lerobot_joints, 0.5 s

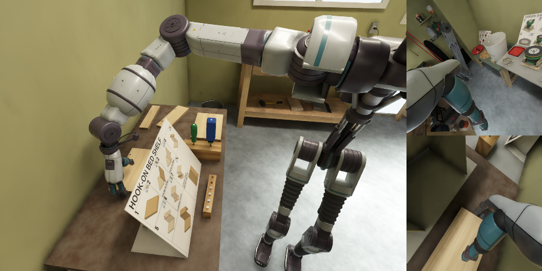R joints 80 98 -97 89 101 -48 -32, 360 -776 52, -44 -14 -89, 85 27 -46, 108, tips 21 -6 153, 31 122 154, 5 122 155. L joints 91 37 -49 111 53 -105 54, 714 124 470, 0 0 -100, -100 0 0, 119, tips 22 14 152, 30 -130 154, 6 -130 154. Torso joints 520. Base. Camera 739 -261 727, -72 -31 -62, -41 91 1
{"right_j1.pos": 80.2, "right_j2.pos": 98.3, "right_j3.pos": -96.9, "right_j4.pos": 89.0, "right_j5.pos": 101.5, "right_j6.pos": -48.4, "right_j7.pos": -32.5, "right_grip.pos": 91, "right_thumb_x.pos": 21.4, "right_thumb_y.pos": -6.2, "right_thumb_z.pos": 153.1, "right_index_x.pos": 30.6, "right_index_y.pos": 122.0, "right_index_z.pos": 153.9, "right_middle_x.pos": 5.3, "right_middle_y.pos": 122.2, "right_middle_z.pos": 154.6, "left_j1.pos": 91.4, "left_j2.pos": 36.6, "left_j3.pos": -48.6, "left_j4.pos": 110.6, "left_j5.pos": 53.1, "left_j6.pos": -105.5, "left_j7.pos": 53.6, "left_grip.pos": 100, "left_thumb_x.pos": 21.5, "left_thumb_y.pos": 13.6, "left_thumb_z.pos": 151.9, "left_index_x.pos": 29.9, "left_index_y.pos": -129.6, "left_index_z.pos": 153.6, "left_middle_x.pos": 5.8, "left_middle_y.pos": -130.1, "left_middle_z.pos": 154.5, "t1.pos": 520.2, "forward.pos": 0.0, "left.pos": 0.0, "turn_left.pos": 0.0}

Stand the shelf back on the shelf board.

{"right_j1.pos": 78.3, "right_j2.pos": 103.4, "right_j3.pos": -98.9, "right_j4.pos": 90.6, "right_j5.pos": 104.9, "right_j6.pos": -45.5, "right_j7.pos": -38.1, "right_grip.pos": 90, "right_thumb_x.pos": 21.7, "right_thumb_y.pos": -5.7, "right_thumb_z.pos": 153.1, "right_index_x.pos": 29.6, "right_index_y.pos": 121.0, "right_index_z.pos": 154.9, "right_middle_x.pos": 6.3, "right_middle_y.pos": 121.4, "right_middle_z.pos": 154.4, "left_j1.pos": 91.4, "left_j2.pos": 36.6, "left_j3.pos": -48.6, "left_j4.pos": 110.7, "left_j5.pos": 53.1, "left_j6.pos": -105.5, "left_j7.pos": 53.6, "left_grip.pos": 100, "left_thumb_x.pos": 21.5, "left_thumb_y.pos": 13.6, "left_thumb_z.pos": 151.9, "left_index_x.pos": 29.9, "left_index_y.pos": -129.6, "left_index_z.pos": 153.6, "left_middle_x.pos": 5.8, "left_middle_y.pos": -130.1, "left_middle_z.pos": 154.5, "t1.pos": 520.2, "forward.pos": -0.1, "left.pos": 0.0, "turn_left.pos": 0.0}
